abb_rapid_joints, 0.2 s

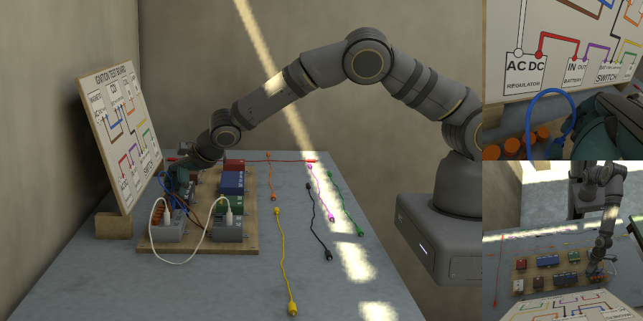R joints -6 51 -20 78 -17 17 77, 666 -115 76, 29 17 -94, 54 -84 1, 9, tips 14 24 90, 15 55 92, 5 36 62. Torso joints 521. Base. Camera 500 1036 470, 1 -97 -26, -100 -1 1
MoveAbsJ [-5.7,51.2,-20.0,77.6,-17.1,16.9,76.8], vmax, fine, tool0;
g_MoveTo 9.1;
Set_thumb [14.4,23.8,90.3];
Set_index [14.5,54.6,91.5];
Set_middle [5.3,36.4,62.2];
Set_torso [521.2];
Set_base [0.0,0.0,0.0];

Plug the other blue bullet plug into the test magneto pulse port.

MoveAbsJ [-3.3,52.1,-16.7,72.2,-18.3,25.1,70.8], vmax, fine, tool0;
g_MoveTo 9.3;
Set_thumb [13.9,23.7,90.8];
Set_index [14.1,55.0,91.4];
Set_middle [5.2,36.4,62.2];
Set_base [0.0,0.1,0.0];
